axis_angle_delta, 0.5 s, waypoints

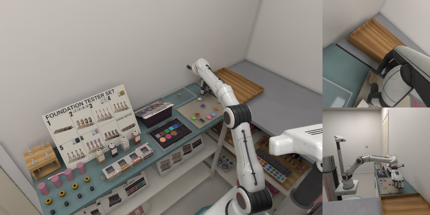R 693 -389 34, -1 1 -100, -1 -100 -1, 17, tips 24 39 155, 24 94 157, 9 62 105, -14 57 94, -30 56 85. Base. Camera -45 585 930, 60 -46 -66, -61 -79 0

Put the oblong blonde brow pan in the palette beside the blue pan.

position: 0.4 -1.2 -0.9; rotation: -0.23 -0.01 -0.97 2.8; gripper: 1.7; thumb: 0.0 0.1 0.0; index: 0.0 -0.1 0.0; middle: 0.0 0.0 0.0; ring: 0.0 0.0 0.0; little: 0.0 0.0 0.0
base: 0.0 0.0 0.0
